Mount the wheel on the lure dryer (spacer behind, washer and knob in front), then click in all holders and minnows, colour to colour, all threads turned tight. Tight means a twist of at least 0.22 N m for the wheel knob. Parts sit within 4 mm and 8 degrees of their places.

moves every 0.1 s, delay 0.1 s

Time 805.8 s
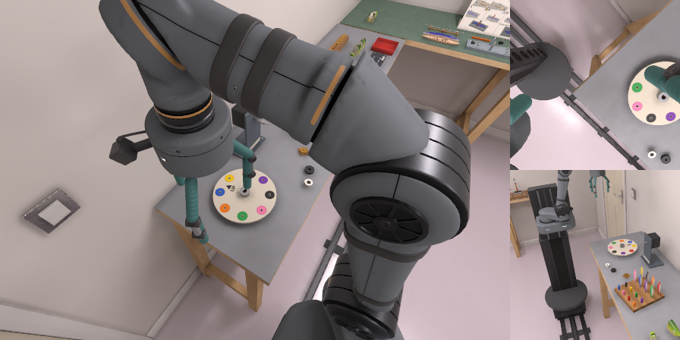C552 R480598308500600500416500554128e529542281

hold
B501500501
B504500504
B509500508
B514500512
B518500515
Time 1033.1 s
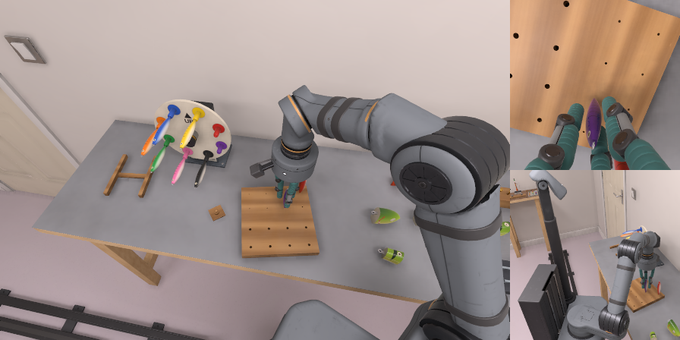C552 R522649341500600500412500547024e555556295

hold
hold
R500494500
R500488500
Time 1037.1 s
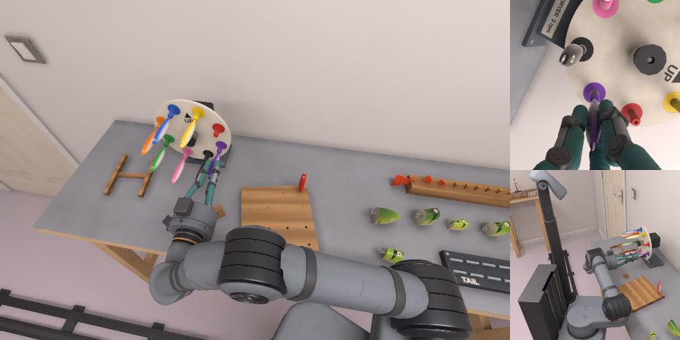C552 R472634356517501599406470517016e499591278

R502501507
R504501513
R505501517
R506502521
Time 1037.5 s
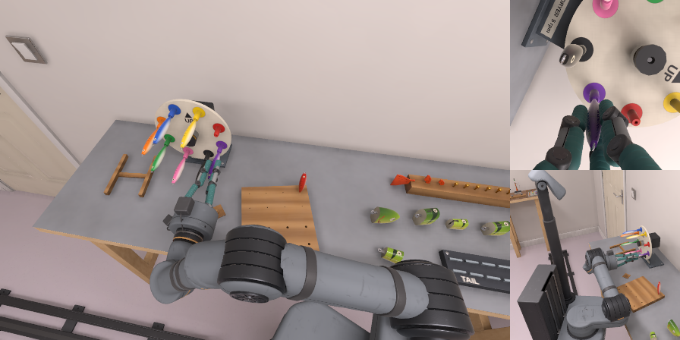C552 R472634357517501599406470517016e499591279

R507502522
R507502521
R506502515
R504502509
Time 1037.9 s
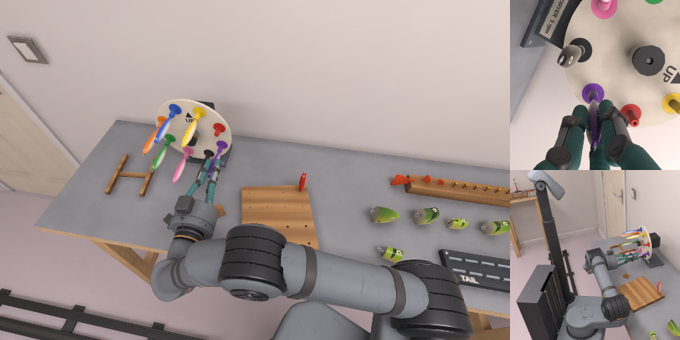C552 R472634358517501599406470516016e500591281

R502501503
R501501499
R501501498
hold
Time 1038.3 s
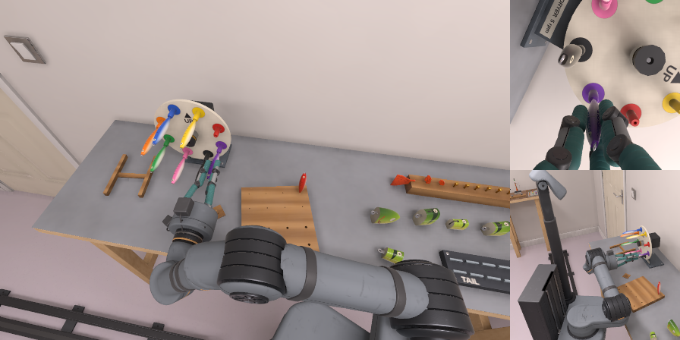C552 R472634356517501599406470516016e499591278

hold
R501500499500501501513
hold
hold
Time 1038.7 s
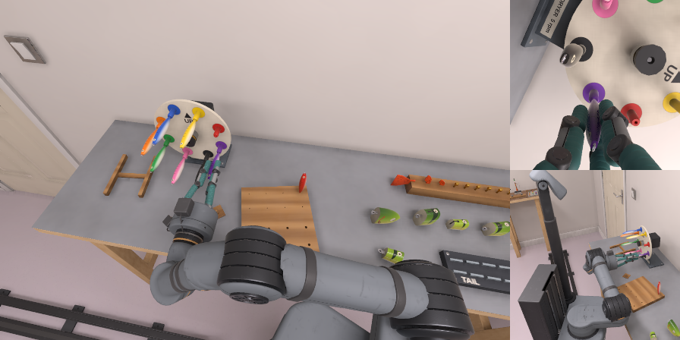C552 R472634356517500599406470516017e499591278

R499500499
hold
hold
R500500497
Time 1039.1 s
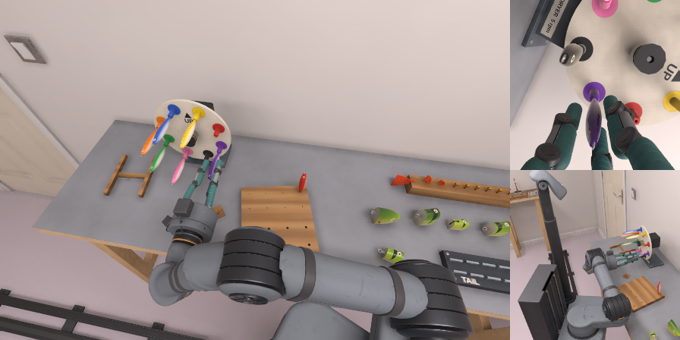C552 R472634356517501598406469517029e499591278

R499500491
R496500480
R494499469
R498498464496500500500
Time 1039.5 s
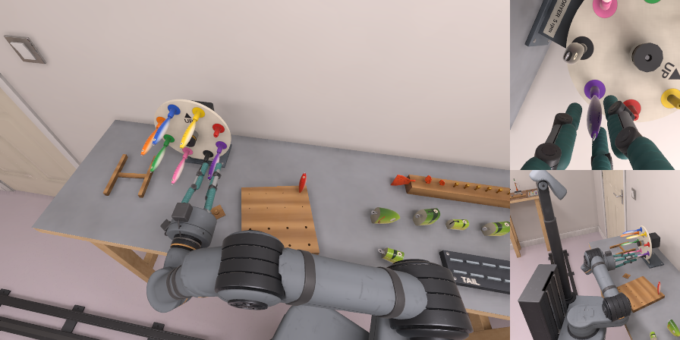C552 R471634351517501598406469517029e498591275

R506496466490500501500
R518492477484501503500
R528489490479501504500
R534488501476501504500e549442507
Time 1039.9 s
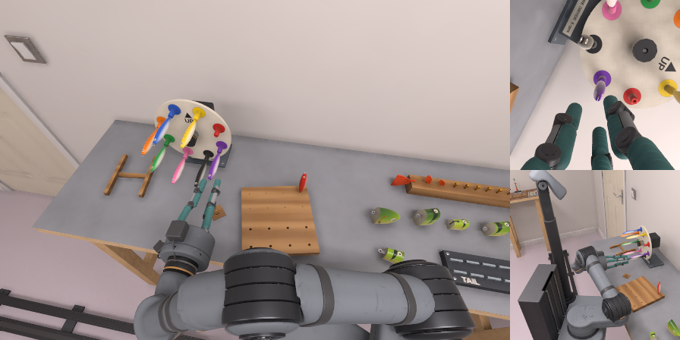C552 R474632338517514598407470520029e504581267

R536487508474501504500
R534488513474501504500
R534489515475501504500
R534491516475501504500
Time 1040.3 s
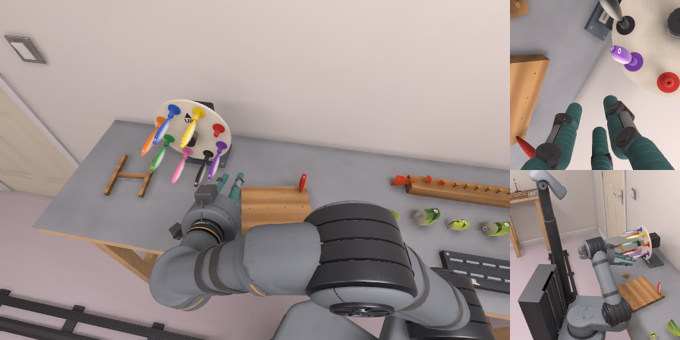C552 R488627340515550585408474531029e526559271

R534494517475501504500
R534496516475500505500
R535498514475500505500
R537501512475500504500
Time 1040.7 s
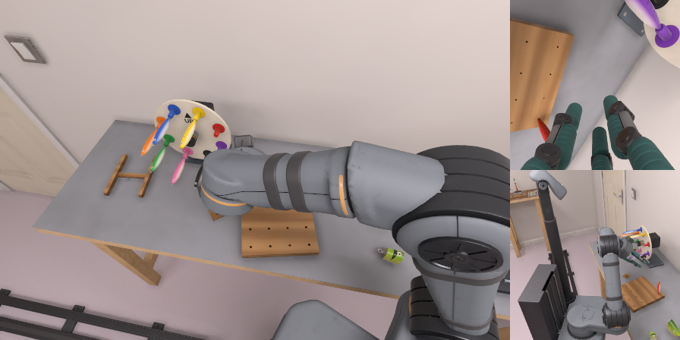C552 R503624347511578561410482540029e546549278

R537504510475500504500
R536506508476500504500
R536507506476500504500
R534508504478500503500
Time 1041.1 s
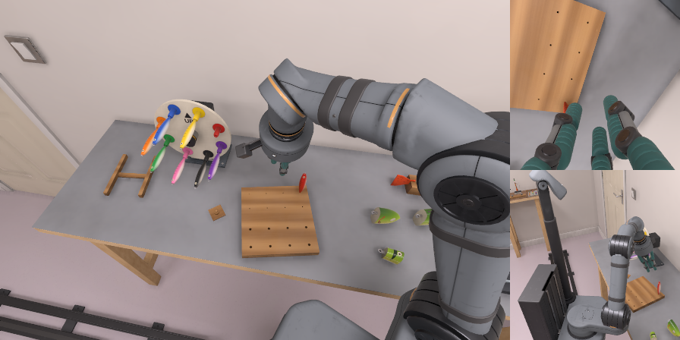C552 R519625352505596528411491545029e555548288

R529508504482500503500
R523508502488500502500
R516507501
R509504500498499500500
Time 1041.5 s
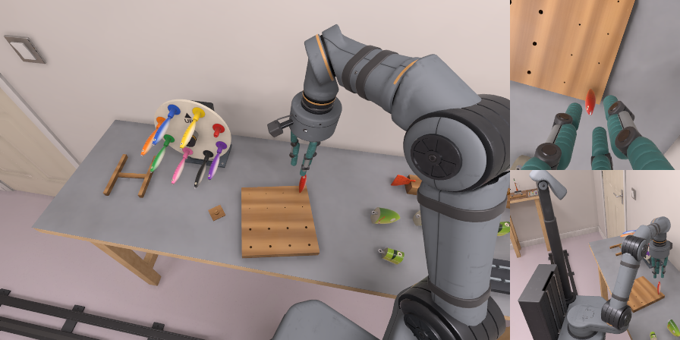C552 R532628353500600501412499547029e558552299

R504502499
R501501500500500499500
hold
hold
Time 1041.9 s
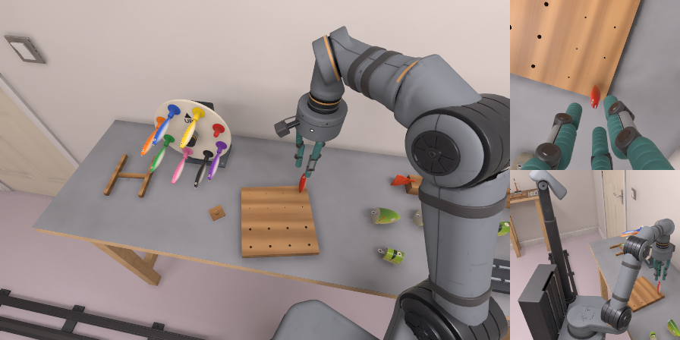C552 R534630354500600499411500546029e559552300

R500506501501500500500
R501513502501500500496
R501524501
R500532501
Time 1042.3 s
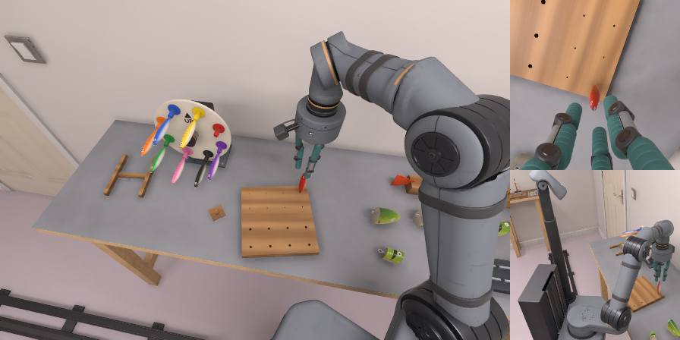C552 R535632354501600500411500546029e559553301

R500533501
R500529500
R500520499
R500510500501500500475
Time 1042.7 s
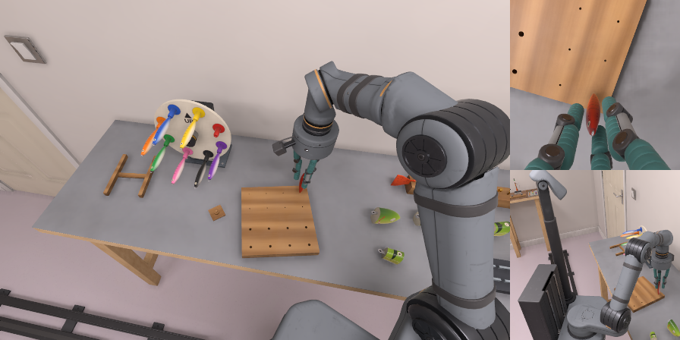C552 R535646354501600500411501546025e559556303

R500504501
R500502500
hold
hold
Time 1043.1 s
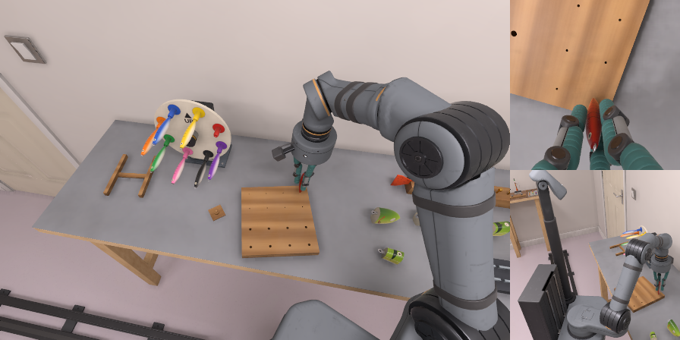C552 R535649354501600501411500546017e558557303

R500501500
hold
hold
R500495500
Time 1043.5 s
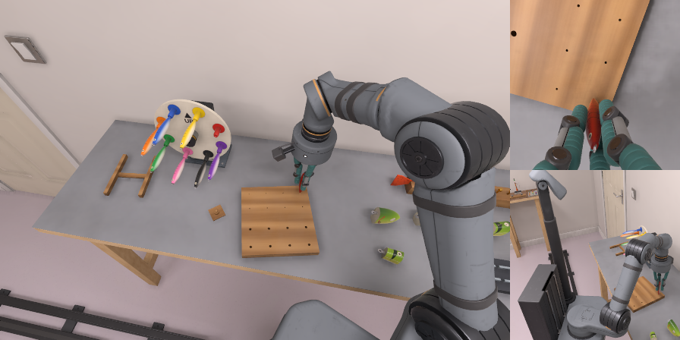C552 R535649354501600501411500546016e559557303

R500488500
R497482500
R493480501502500499500
R484479502509500498500
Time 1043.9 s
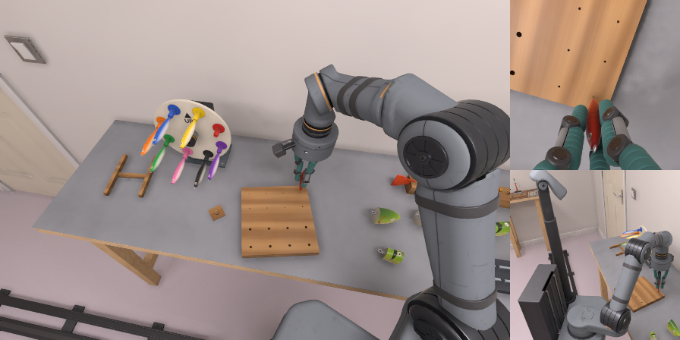C552 R534645354500600501411500546016e559555302

R475479502517500497500
R470477500523500495500
R468476498526500495500
R467476496527500495500
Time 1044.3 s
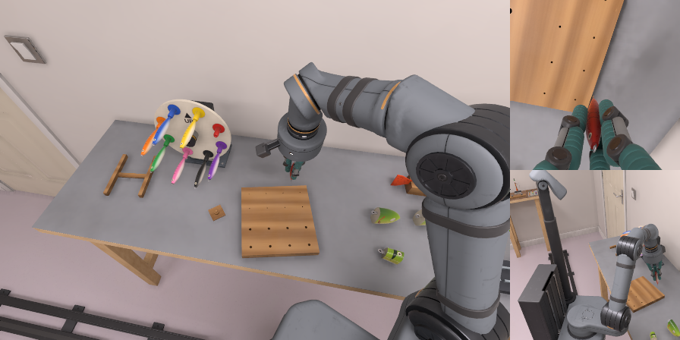C552 R525635355505597524411494546016e555550292

R467477493526500496500
R467479491526500496500e483503476
R467481489527500495500
R465483488528500495500
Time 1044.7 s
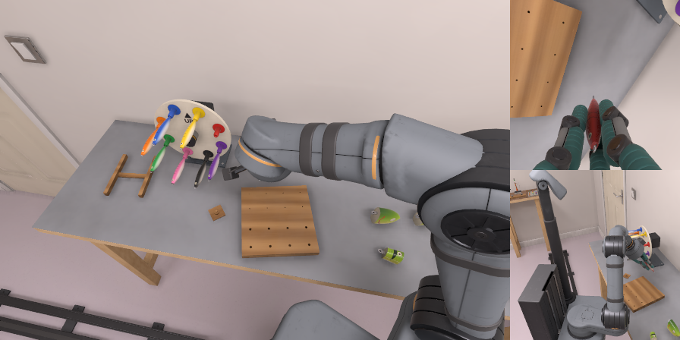C552 R510625352512580559410483540016e550548279

R462487490527500495500
R460491493527500495500
R460493496528500495500
R460495499528500496500
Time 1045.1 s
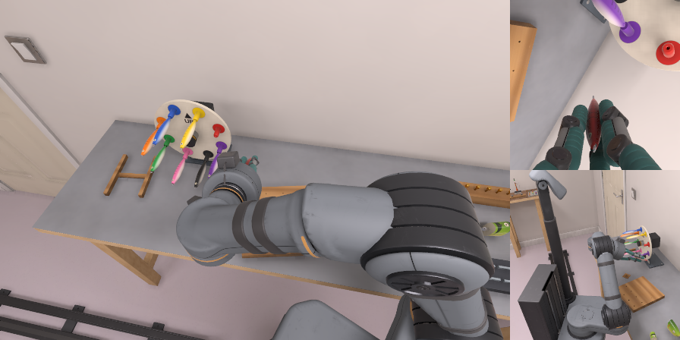C552 R494619347516549586408475531016e533555273

R461498502526500496500
R465500505523500496500
R470500506519500496500
R479501507512500498500
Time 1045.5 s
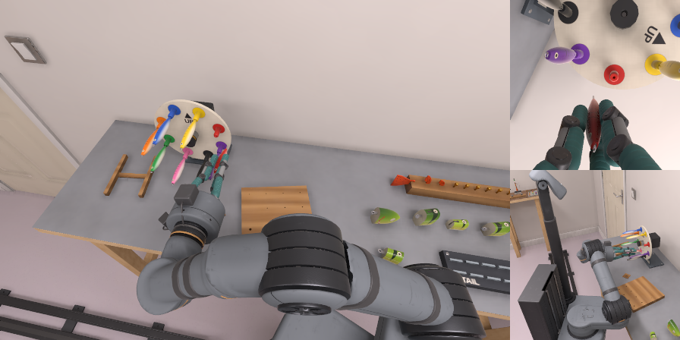C552 R477618347518512598407471521016e510572272

R488501507506500499500
R495500505
hold
hold
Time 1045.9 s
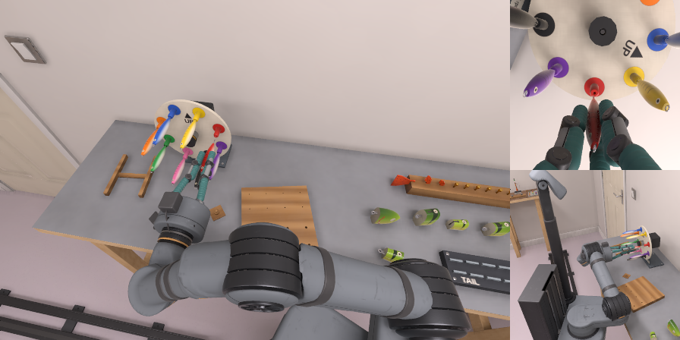C552 R470618350518500598406470517016e502580274

hold
R501501503501500500500
R501501505
R501501506501500499500
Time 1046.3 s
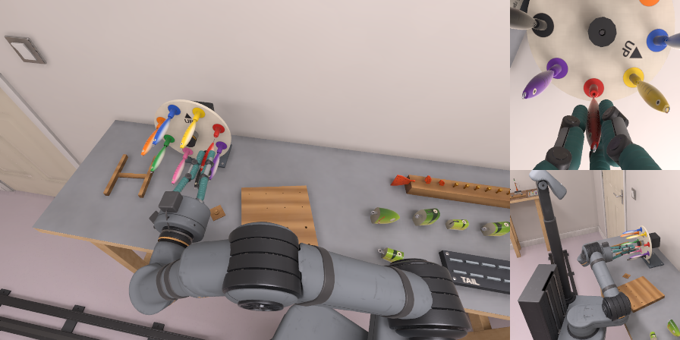C552 R471618351518499598406470517016e502580274

R501501505
R501500505
R501500507
R502500510
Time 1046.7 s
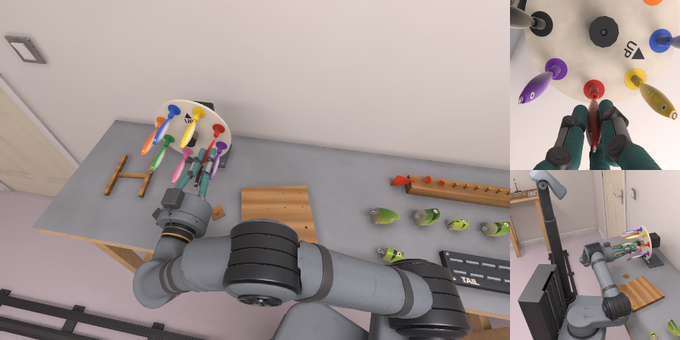C552 R471618353518498598406471517016e502581275

R502500512
R502500509
hold
hold
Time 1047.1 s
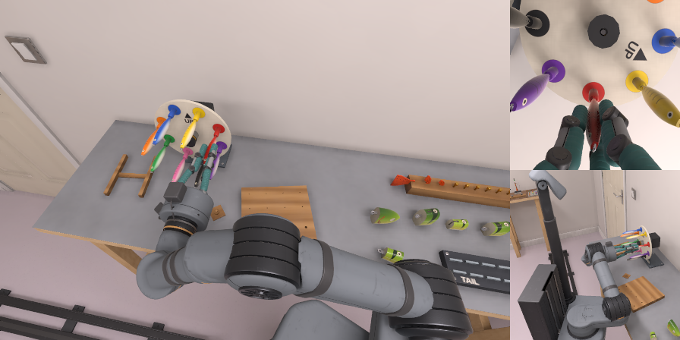C552 R472618356518498598406471516016e503581278

R502501508
R504501513
R505501517
R507501520
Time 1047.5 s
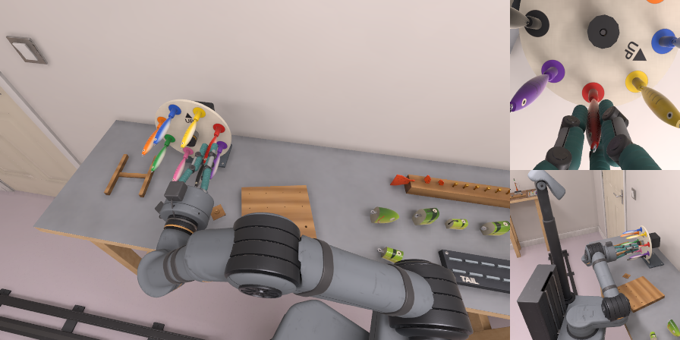C552 R471618358517498598406471516016e503581279

R507502521
hold
R505502514
R504501508
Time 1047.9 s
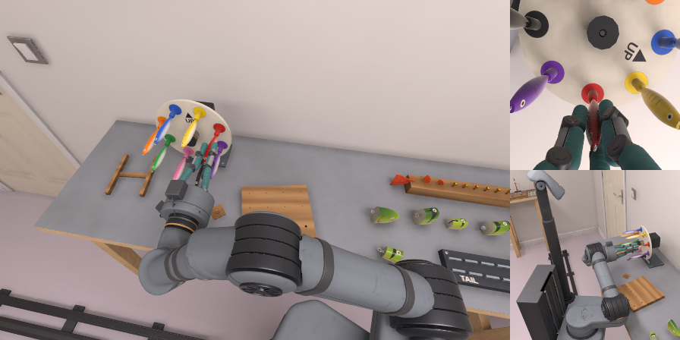C552 R471618358517498599406471516016e503581280

R502501502
R501501498
R501500497
hold
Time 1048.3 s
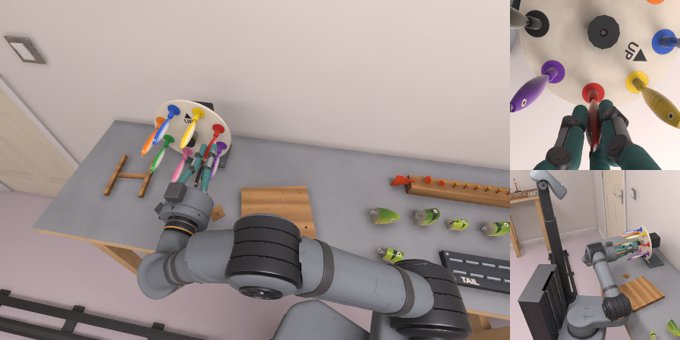C552 R471618356517498599406471516016e503581277

hold
R500500498500501500513
hold
R500500497
